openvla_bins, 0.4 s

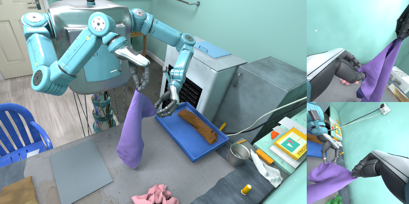R -47 -53 601, 1 92 39, 97 8 -22, 0, tips 16 43 125, 23 50 126, 6 49 126. L 17 36 734, -78 61 -15, -53 -51 67, 16, tips 15 -31 124, 21 -63 125, 4 -62 125. Base. Camera 814, 9 -77 -64

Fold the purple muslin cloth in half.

128 128 128 128 128 128 1 128 128 128 128 128 128 128 128 128 149 133 150 120 121 136 94 128 134 128 128 122 128 128 122 128 128 128 128
